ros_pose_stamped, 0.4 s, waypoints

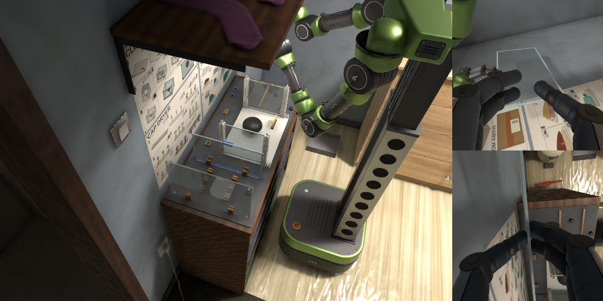R 657 -470 1267, 7 -4 -100, -100 0 -7, 0, tips 0 -6 144, 12 8 147, -12 8 146. L 507 -241 1189, 29 -94 -18, 23 25 -94, 15, tips 0 16 145, 12 -15 146, -12 -15 146. Base. Camera 186 1190 2105, 24 -60 -76, -93 -36 0
right_pose: {position: {x: 0.6572, y: -0.4696, z: 1.2666}, orientation: {x: -0.707, y: 0.706, z: -0.039, w: 0.010}}
right_gripper: {position: 0.0000}
right_thumb: {thumb_x: 0.0000, thumb_y: -0.0062, thumb_z: 0.1445}
right_index: {index_x: 0.0115, index_y: 0.0078, index_z: 0.1465}
right_middle: {middle_x: -0.0115, middle_y: 0.0077, middle_z: 0.1456}
left_pose: {position: {x: 0.5066, y: -0.2411, z: 1.1888}, orientation: {x: -0.004, y: 0.767, z: -0.613, w: 0.189}}
left_gripper: {position: 0.0146}
left_thumb: {thumb_x: 0.0000, thumb_y: 0.0163, thumb_z: 0.1449}
left_index: {index_x: 0.0115, index_y: -0.0153, index_z: 0.1460}
left_middle: {middle_x: -0.0115, middle_y: -0.0155, middle_z: 0.1464}
base: {forward: 0.0000, left: 0.0000, turn_left: 0.000}

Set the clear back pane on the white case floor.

right_pose: {position: {x: 0.6565, y: -0.4663, z: 1.2689}, orientation: {x: -0.707, y: 0.706, z: -0.041, w: 0.009}}
right_thumb: {thumb_x: 0.0000, thumb_y: 0.0130, thumb_z: 0.1343}
right_index: {index_x: 0.0115, index_y: -0.0139, index_z: 0.1346}
right_middle: {middle_x: -0.0115, middle_y: -0.0102, middle_z: 0.1359}
left_pose: {position: {x: 0.5058, y: -0.2382, z: 1.1898}, orientation: {x: -0.003, y: 0.766, z: -0.614, w: 0.189}}
left_gripper: {position: 0.0145}
left_index: {index_x: 0.0115, index_y: -0.0154, index_z: 0.1459}
left_middle: {middle_x: -0.0115, middle_y: -0.0148, middle_z: 0.1464}
base: {forward: -0.0114, left: 0.0820, turn_left: 0.000}
